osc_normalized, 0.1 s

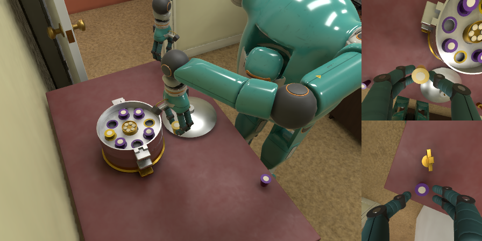R 240 -450 864, 0 0 -100, 93 37 0, 42, tips 0 -30 146, 12 29 147, -12 29 147. L 456 -4 969, 0 0 -100, 12 -99 0, 24, tips 0 20 145, 12 -21 147, -12 -21 146. Base. Camera 772 508 1680, -36 -55 -75, -84 55 0

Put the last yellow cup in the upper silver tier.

[0.000, 0.000, 0.000, 0.000, 0.000, 0.000, 0.33, 0.000, 0.000, 0.000, 0.000, 0.000, 0.000, 0.000, 0.000, 0.000, 0.046, -0.128, 0.007, -0.001, 0.001, -0.188, 0.86, 0.000, 0.000, 0.000, 0.000, 0.000, 0.000, 0.000, 0.000, 0.000, 0.000, 0.000, 0.000]
